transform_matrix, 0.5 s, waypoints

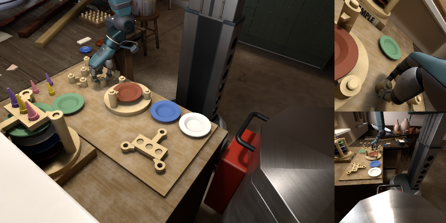R 476 -159 764, -1 -7 -100, 96 -29 1, 12, tips 16 27 125, 15 64 125, 6 43 70. Camera 912 448 1294, -60 -40 -70, -60 80 5
matrix: 0.291 0.957 -0.013 0.476 0.954 -0.291 -0.071 -0.159 -0.072 0.008 -0.997 0.764; gripper: 0.012; thumb: 0.016 0.027 0.125; index: 0.015 0.064 0.125; middle: 0.006 0.043 0.070

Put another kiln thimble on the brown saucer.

matrix: -0.003 1.000 0.002 0.475 0.957 0.004 -0.289 -0.157 -0.289 0.001 -0.957 0.764; gripper: 0.000; thumb: 0.015 0.031 0.123; index: 0.015 0.061 0.125
